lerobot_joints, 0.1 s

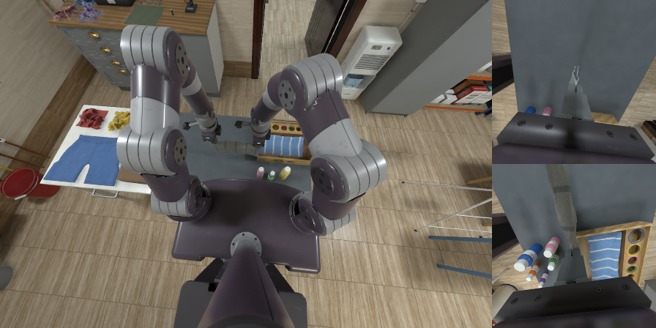R joints -30 21 38 98 0 23 120, 363 -14 1026, 0 0 -100, 100 1 0, 2. L joints 0 21 30 115 -3 14 -88, 365 193 1027, 0 1 -100, 100 0 0, 2. Torso joints 862. Base. Camera -2 7 1712, 36 3 -93, 9 -100 0
{"right_j1.pos": -30.0, "right_j2.pos": 20.6, "right_j3.pos": 38.4, "right_j4.pos": 97.9, "right_j5.pos": -0.2, "right_j6.pos": 23.1, "right_j7.pos": 119.6, "right_grip.pos": 2, "left_j1.pos": 0.2, "left_j2.pos": 21.3, "left_j3.pos": 30.0, "left_j4.pos": 114.5, "left_j5.pos": -2.5, "left_j6.pos": 14.1, "left_j7.pos": -88.0, "left_grip.pos": 2, "t1.pos": 862.0, "forward.pos": 0.0, "left.pos": 0.0, "turn_left.pos": 0.0}

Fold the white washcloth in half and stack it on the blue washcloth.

{"right_j1.pos": -24.1, "right_j2.pos": 17.8, "right_j3.pos": 39.9, "right_j4.pos": 101.6, "right_j5.pos": -1.3, "right_j6.pos": 20.9, "right_j7.pos": 114.7, "right_grip.pos": 1, "left_j1.pos": -7.5, "left_j2.pos": 21.5, "left_j3.pos": 29.9, "left_j4.pos": 114.1, "left_j5.pos": -1.0, "left_j6.pos": 14.5, "left_j7.pos": -81.8, "left_grip.pos": 1, "t1.pos": 862.0, "forward.pos": -0.1, "left.pos": 0.1, "turn_left.pos": 0.0}
